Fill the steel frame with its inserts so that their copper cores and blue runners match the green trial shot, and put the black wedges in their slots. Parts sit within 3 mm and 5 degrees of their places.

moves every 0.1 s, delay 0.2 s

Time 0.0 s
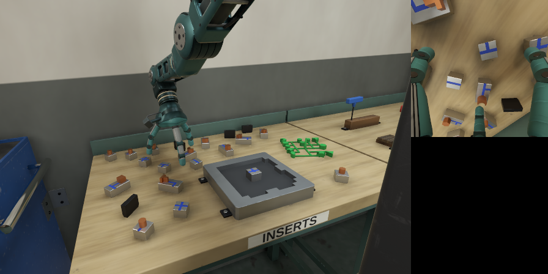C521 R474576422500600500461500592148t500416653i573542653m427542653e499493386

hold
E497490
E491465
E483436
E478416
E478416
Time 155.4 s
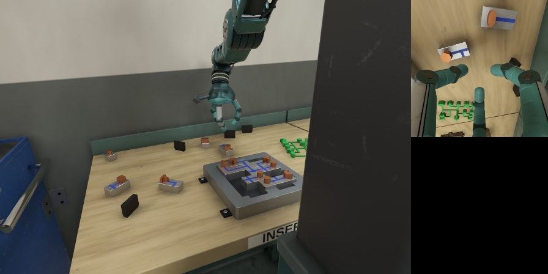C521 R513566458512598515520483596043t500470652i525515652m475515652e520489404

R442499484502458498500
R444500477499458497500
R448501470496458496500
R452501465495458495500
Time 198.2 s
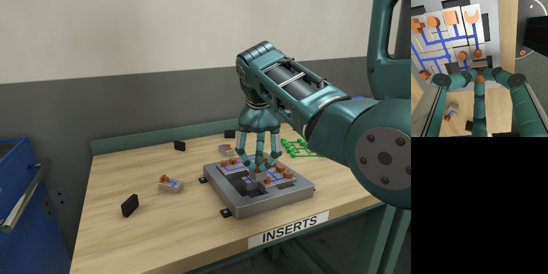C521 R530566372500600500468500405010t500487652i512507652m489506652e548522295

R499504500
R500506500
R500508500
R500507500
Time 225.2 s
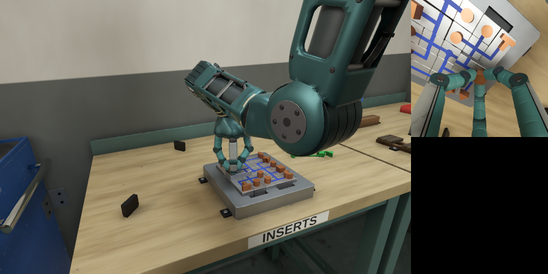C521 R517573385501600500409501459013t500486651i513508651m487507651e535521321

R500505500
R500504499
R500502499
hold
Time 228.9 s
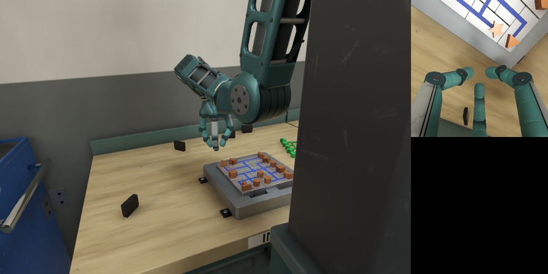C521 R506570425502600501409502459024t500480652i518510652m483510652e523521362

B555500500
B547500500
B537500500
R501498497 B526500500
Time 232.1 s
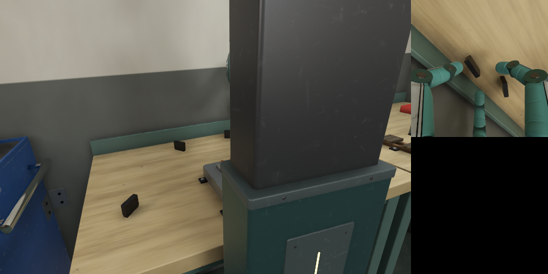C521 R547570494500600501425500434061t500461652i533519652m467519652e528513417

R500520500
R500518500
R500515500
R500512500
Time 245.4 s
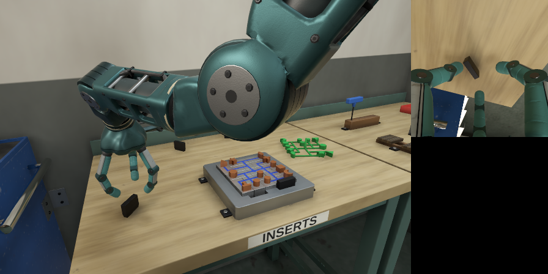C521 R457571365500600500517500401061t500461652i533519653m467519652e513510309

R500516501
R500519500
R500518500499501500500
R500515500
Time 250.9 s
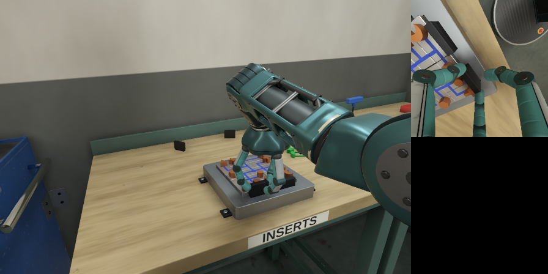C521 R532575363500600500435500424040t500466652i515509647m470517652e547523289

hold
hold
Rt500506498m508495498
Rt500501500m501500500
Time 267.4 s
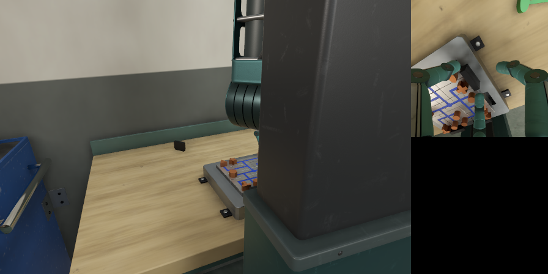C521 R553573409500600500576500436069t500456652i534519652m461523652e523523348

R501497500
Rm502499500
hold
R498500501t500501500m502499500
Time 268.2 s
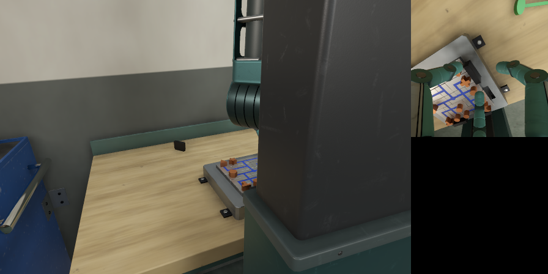C521 R552570411500600500578500437059t500462652i532519652m467519652e526523350

R458500549501485501500
R453500548501485500500
R448500544501486500500
R445499541500487501500
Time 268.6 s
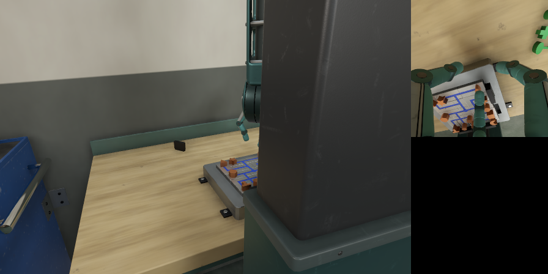C521 R537570430500600500589499454061t500462652i534519653m467519652e532523363

R443499536500488501500
R441500533501488501500
R438500529501489501500
R436500525501490501500
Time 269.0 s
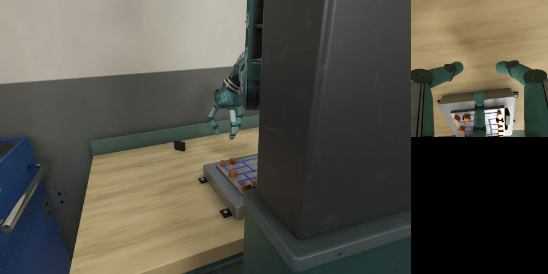C521 R514570448501600499596499473061t500461652i534519653m467519652e529520380

R437500519501491501500
R442500515500491501500
R456500510500494501500
R472501505501496501500
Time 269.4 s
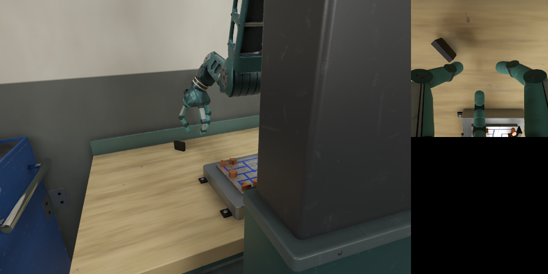C521 R487570459501600500599499487061t500461652i534519653m467519652e519513394

R488501501
hold
R501500500
hold
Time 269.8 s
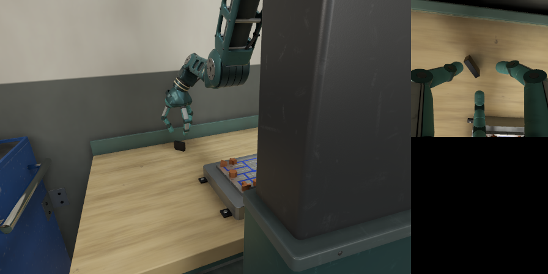C521 R476570461501600500600499493061t500461652i534519653m467519652e516511397

R500502500
R500508501
R500516501
R500519501
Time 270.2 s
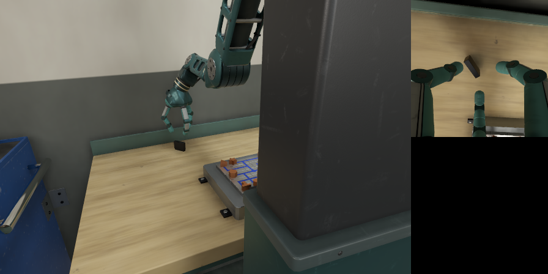C521 R476571461500600500600500493061t500461652i534519653m467519652e516511397

R500519501
R500515501
R500511500
R500507500
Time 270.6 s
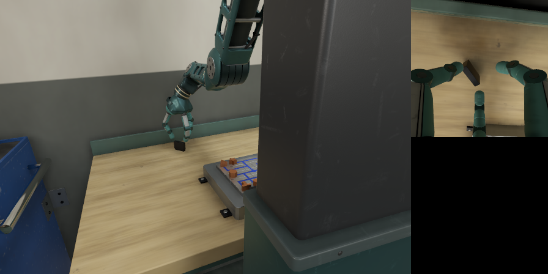C521 R477579461500600500600500493061t500461652i534519653m467519652e515510399

R500505500
hold
R500501500
Rt500503500i497498499m502499500
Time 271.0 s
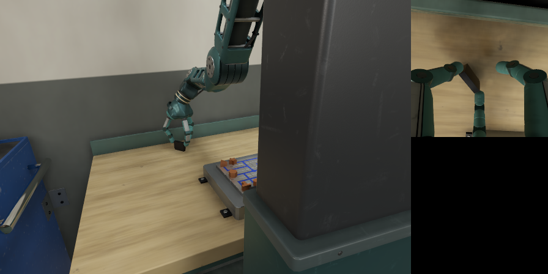C521 R476582461500600500600500493061t500461652i534519653m467519652e515510399

Rt500505500i495497499m504498500
Ri495497500
Rt500499500i496498500m504498500
Rt500501500i499500500m501499500
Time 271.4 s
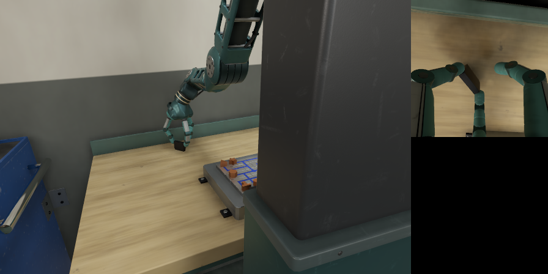C521 R476582462500600500600500493054t500464653i530517652m469518652e515510399

Rt500506498i495497498m506496498
Rt500512497i490494496m511494496
R500500500499500500500t500513496i488493495m514492495
R500497500
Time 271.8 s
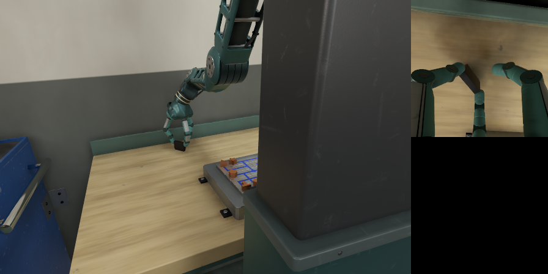C521 R476582462500600500600500493049t500465652i525514651m470517652e515510399

R500486500m515491495
R500473500t500512497i498499500
R500466500
R500466500
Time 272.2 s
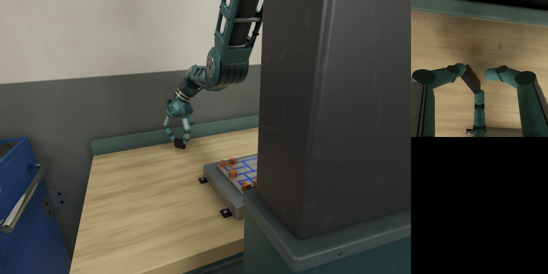C521 R476577462500600500600500493041t500466652i516509647m470517652e516511398

R501467500
R500470500
R500481500
hold
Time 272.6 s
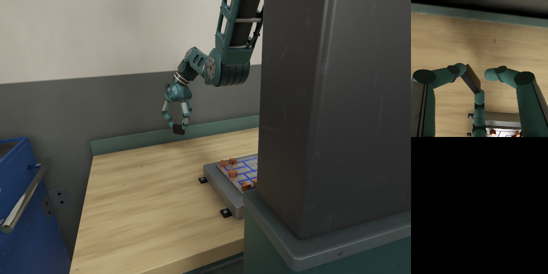C521 R477562462500600500600500492041t500466652i516509648m470517652e516511398

hold
hold
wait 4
B497500500
B488500500
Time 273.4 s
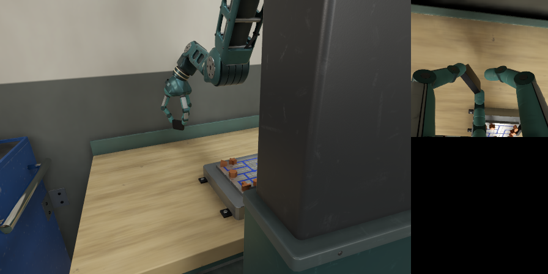C521 R477561462500600500600500493041t500466652i516509648m470517652e516511398

R500499500 B475500500
B462500500
B452500500
B444500500
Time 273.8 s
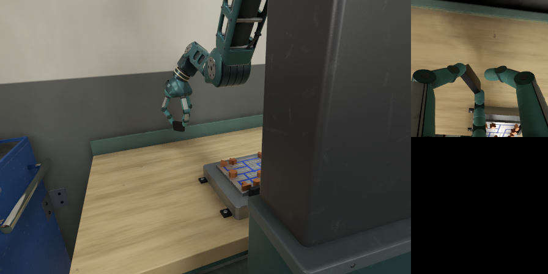C521 R478562456500600499600500493041t500466652i516509648m470517652e518510389

B439500500
B437500500
B438500500
B443500500
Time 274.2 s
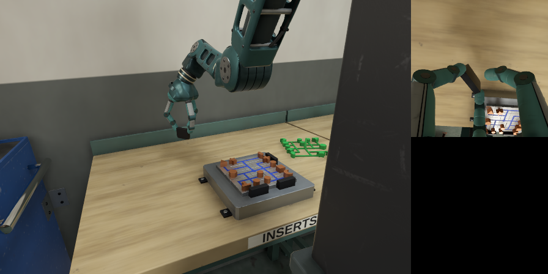C521 R485561430500600500600500493041t500466652i516509648m470517652e525510364

B450500500
B460500500
B471500500
B484500500
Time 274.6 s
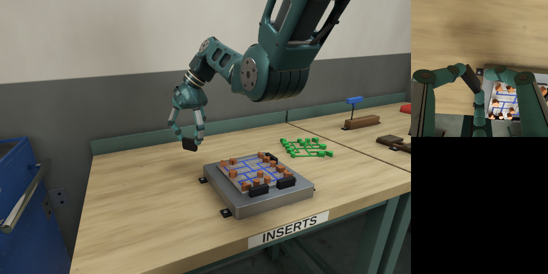C521 R492560407500600500600500493041t500466652i516509648m470517652e531510343

hold
hold
hold
hold
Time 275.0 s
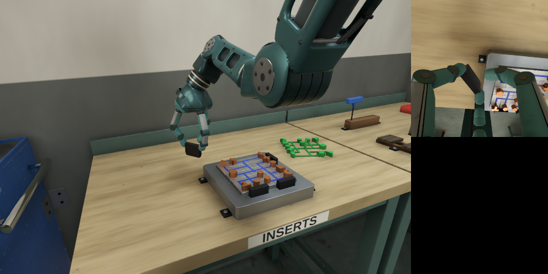C521 R493561401500600500600500493041t500466652i516509648m470517652e532510339

hold
hold
hold
hold
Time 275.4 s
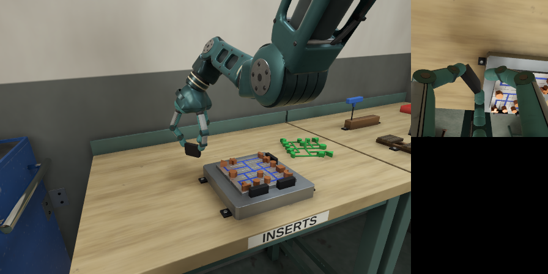C521 R493561402500600500600500493041t500466652i516509648m470517652e532510339

hold
R508500499500502500500
R518499497500504500500
R533499494500507500500
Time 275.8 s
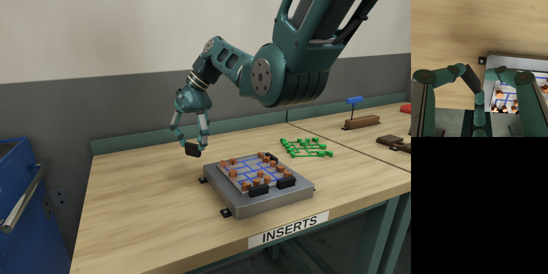C521 R493561402500600500600500492041t500466652i516509648m470517652e533511338

R546499493500510500500
R556500492500513500500
R559500492500514500500
R560500492500515500500
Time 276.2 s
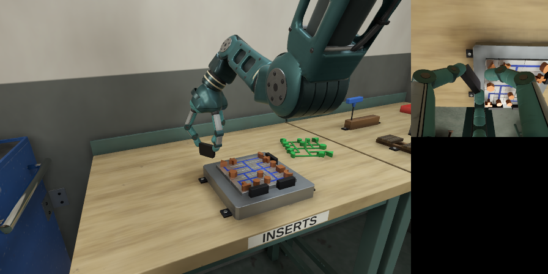C521 R509561399500600500598500480041t500466652i516509648m470517652e541516331

R560499492499516499500
R560499491499517499500
R559500491500518499500
R555504492500517499500
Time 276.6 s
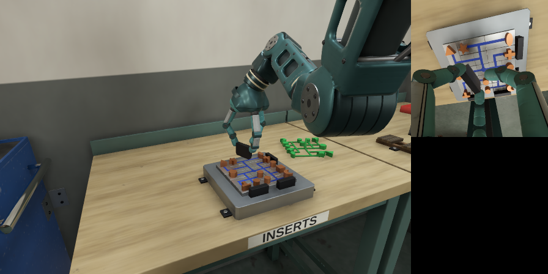C521 R535561395499600500591500458041t500466652i516509648m470517652e549519323

R548508494500515499500
R531513496500509499500
R514514499500504499500
R503509500
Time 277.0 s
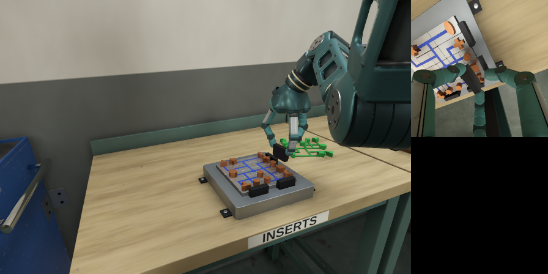C521 R558563391500600500578500437041t500466652i516509648m470517652e553520318

hold
R499500500
hold
R500500500
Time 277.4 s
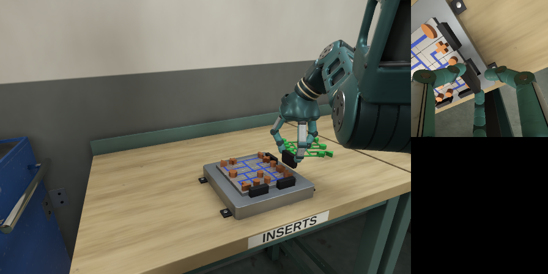C521 R559567391500600500577500436041t500466652i516509648m470517652e553520317

R501503499500501501500
R503507498
R502509498
R501508500
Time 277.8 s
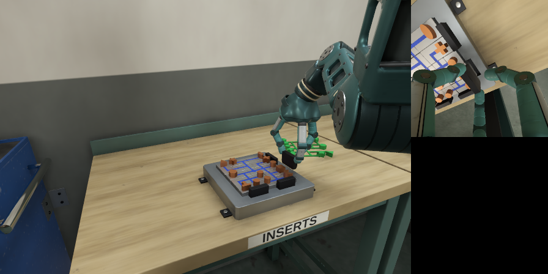C521 R560568390499600500576500435041t500466652i516509648m470517652e553520317

R500507500
R499506500
R499505499
R499505499
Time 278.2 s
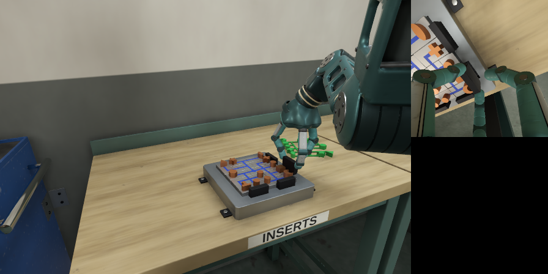C521 R560572390499600500576500435041t500466652i516509648m470517652e553521316

R500506500
R500506500
R500506500
R500506500
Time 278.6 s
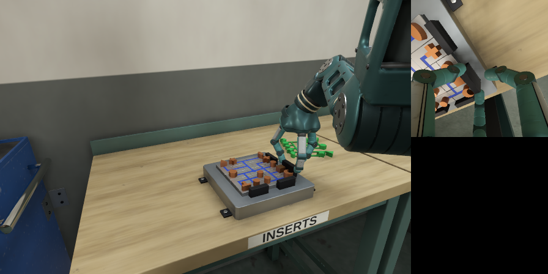C521 R560575390500600500576500435041t500466652i516509648m470517652e553521316

R500504500
R500502500
R500501500
hold
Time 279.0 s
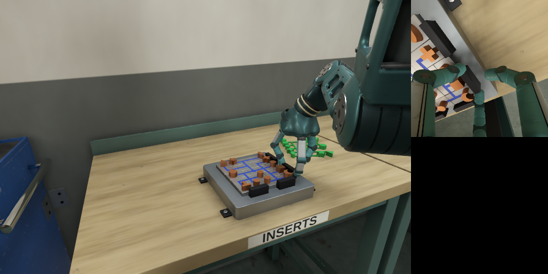C521 R560577390500600500576500435041t500466652i516509648m470517652e553521316

hold
R499500500t500509497m511494497
Rt500503499m504498499
Rt500499500m499500500
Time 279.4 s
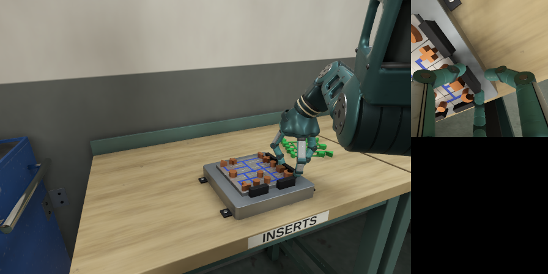C521 R560577390500600500576500435041t500466652i516509648m470517652e553521316

Rt500499500i501501500
Rt500498500i502501500m499501500
Rt500498500i503502500m498501500
Rt500494500i508505502m495503500
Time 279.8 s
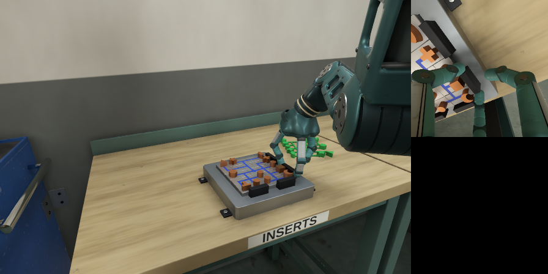C521 R560577390500600500576500435044t500464653i516509648m468518652e553521316

Rt500494500i513508503m494503500
Rt500493500i513508504m494504500
Ri510506503m494503500
Rt500495500
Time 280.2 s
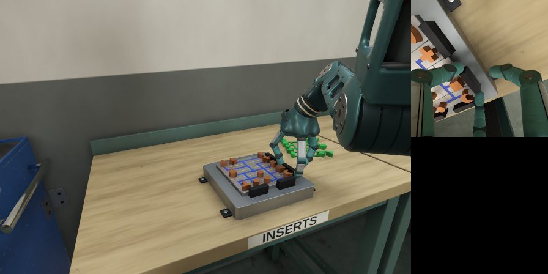C521 R560577390500600500576500435058t500461652i528516651m465520652e553521316

Rt500495501i503502501
Ri502501500m496502501
hold
hold
R498494499
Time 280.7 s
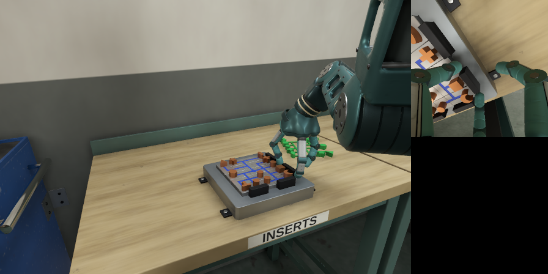C521 R560577390500600500576500435066t500459652i534519652m463522652e553521316

R498487499
R499484499t500502500m501499500
R500485500t500504500m504497500
R501491500t500504500m505497500
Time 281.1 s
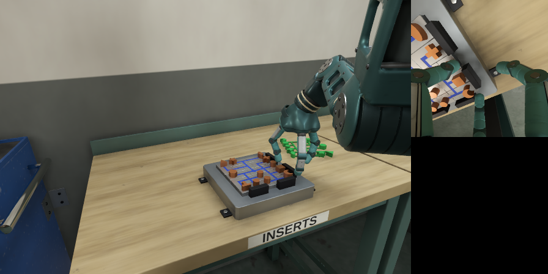C521 R560572390500600500576500435070t500456653i534520652m460523653e553521316

hold
hold
hold
R500491500
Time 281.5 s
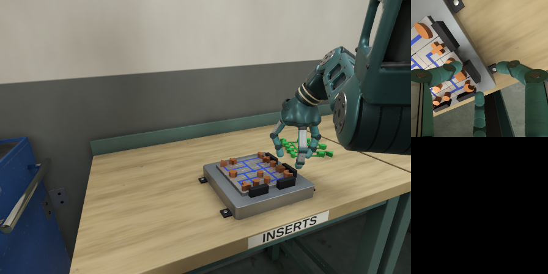C521 R560570390499600500576500435064t500460653i534520652m465520653e553521316

R500479500t500498499i503502500m498501499
R499462501500501500500t500492499i508504500m493504499
R498449501499504500500t500487500i512507500m489507500
R493446501499509500500t500484500i515509500m486508500
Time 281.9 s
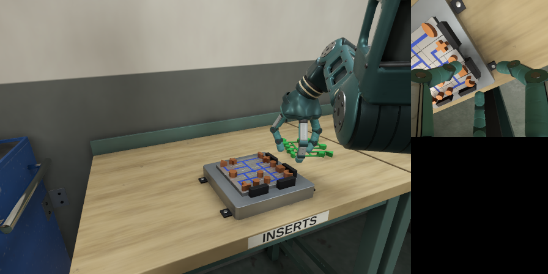C521 R560561390500600500576501435069t500457652i536521652m463521652e554520318

R487453501500515500500t500483500i516509500m484509500
R486472501500516500500t500482500i516509500m484509500
R488491501500514500500t500496501i501500500m499501500
R493499501500508500500t500499500i501500500m499500500
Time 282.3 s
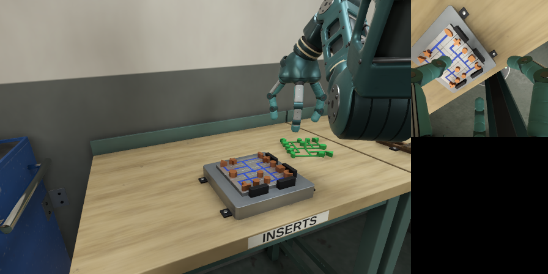C521 R556542391500600500562500422110t500436653i555531653m445531653e553519322

Rt500497500i503502500m497502500
Rt500489500i511506500m489506500
Rt500485500i515508500m485508500
Rt500487500i514508500m486508500
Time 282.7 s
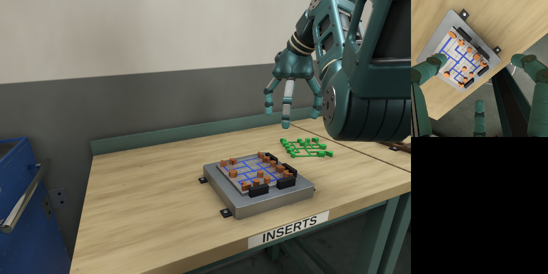C521 R554541391500600500557500417121t500430653i559534653m441534653e552519322

Rt500491499
hold
hold
Rt500499500
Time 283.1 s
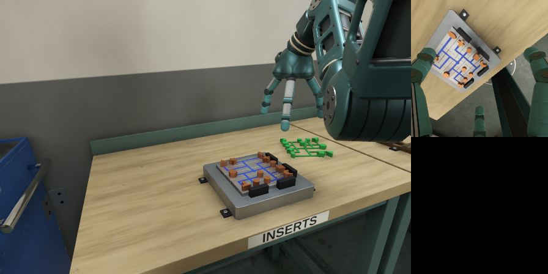C521 R554541391500600500557500418148t500417652i573542653m427542653e552519322

hold
hold
hold
hold
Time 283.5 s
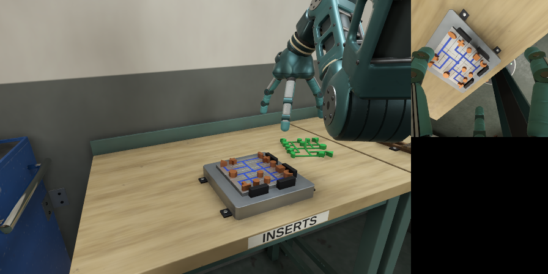C521 R554541391500600500557500418148t500416652i573542653m427542653e552519322

hold
hold
hold
hold
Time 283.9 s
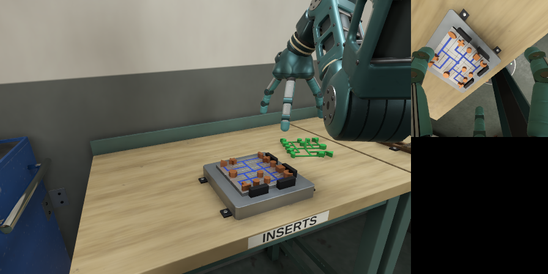C521 R554541391500600500557500418148t500416652i573542653m427542653e552519322

hold
hold
hold
hold
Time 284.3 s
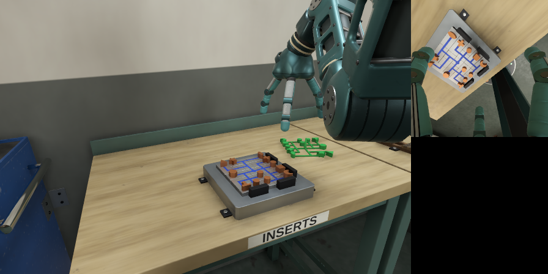C521 R554541391500600500557500418148t500416652i573542653m427542653e552519322

done
